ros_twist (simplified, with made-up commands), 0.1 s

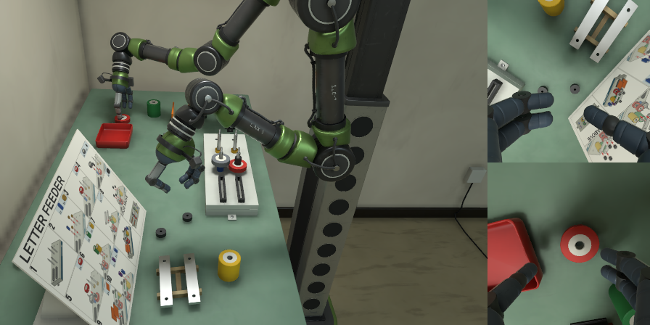R 584 -374 57, -1 1 -100, -14 -99 0, 76, tips 0 -47 145, 12 46 147, -12 46 146. L 362 258 177, 0 0 -100, 84 54 0, 32, tips 0 25 130, 12 -24 131, -12 -24 131. Base. Camera 324 1027 773, -13 -82 -55, -99 9 9

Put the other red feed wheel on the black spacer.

right_twist: {linear: {x: 0.009, y: -0.026, z: -0.045}, angular: {x: -0.02, y: 0.03, z: -0.04}}
right_gripper: {position: 0.077}
right_thumb: {thumb_x: 0.000, thumb_y: 0.000, thumb_z: 0.000}
right_index: {index_x: 0.000, index_y: 0.000, index_z: 0.000}
right_middle: {middle_x: 0.000, middle_y: 0.000, middle_z: 0.000}
left_twist: {linear: {x: 0.000, y: 0.000, z: 0.000}, angular: {x: 0.00, y: 0.00, z: 0.00}}
left_gripper: {position: 0.032}
left_thumb: {thumb_x: 0.000, thumb_y: 0.000, thumb_z: 0.000}
left_index: {index_x: 0.000, index_y: 0.000, index_z: 0.000}
left_middle: {middle_x: 0.000, middle_y: 0.000, middle_z: 0.000}
cmd_vel: {linear: {x: 0.000, y: 0.000}, angular: {z: 0.00}}
